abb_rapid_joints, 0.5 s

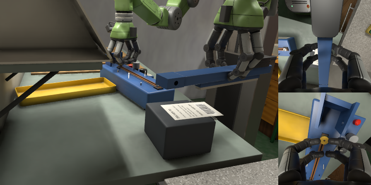R joints -21 12 32 71 118 153 -59, 518 -19 78, -1 3 -100, -96 -29 0, 16, tips 18 -16 130, 18 16 129, -18 9 126, -18 -9 126. L joints 26 -7 82 39 117 151 1, 483 396 160, 0 0 -100, 1 100 0, 29, tips 18 22 146, 18 -23 146, -18 -23 146, -18 22 146. Torso joints 819. Base. Camera 926 732 292, -50 -79 -35, -85 52 5
T_ROB_R: MoveAbsJ [-21.2,11.9,32.3,70.6,117.5,153.1,-59.5], vmax, fine, tool0;
T_ROB_R: g_MoveTo 16.2;
T_ROB_R: Set_thumb [18.2,-16.4,130.3];
T_ROB_R: Set_index [18.4,15.9,129.2];
T_ROB_R: Set_middle [-18.4,8.8,126.4];
T_ROB_R: Set_ring [-18.4,-8.9,126.3];
T_ROB_L: MoveAbsJ [26.3,-6.8,82.3,38.7,117.4,151.1,0.6], vmax, fine, tool0;
T_ROB_L: g_MoveTo 28.9;
T_ROB_L: Set_thumb [18.1,22.3,145.8];
T_ROB_L: Set_index [18.4,-22.5,145.6];
T_ROB_L: Set_middle [-18.4,-22.7,145.6];
T_ROB_L: Set_ring [-18.4,22.2,145.8];
Set_torso [819.4];
Set_base [0.0,0.0,0.0];

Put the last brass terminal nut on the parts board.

T_ROB_R: MoveAbsJ [-21.2,8.7,37.4,68.0,118.3,152.2,-77.9], vmax, fine, tool0;
T_ROB_R: g_MoveTo 21.2;
T_ROB_R: Set_thumb [18.3,-17.9,130.3];
T_ROB_R: Set_index [18.4,18.3,130.2];
T_ROB_R: Set_middle [-18.4,16.0,129.1];
T_ROB_R: Set_ring [-18.4,-16.1,129.0];
T_ROB_L: MoveAbsJ [26.3,-6.8,82.5,38.6,117.3,151.2,0.5], vmax, fine, tool0;
T_ROB_L: g_MoveTo 14.2;
T_ROB_L: Set_thumb [18.0,-10.8,128.8];
T_ROB_L: Set_index [19.4,22.4,118.6];
T_ROB_L: Set_middle [-17.4,23.5,117.6];
T_ROB_L: Set_ring [-17.4,-23.8,116.9];
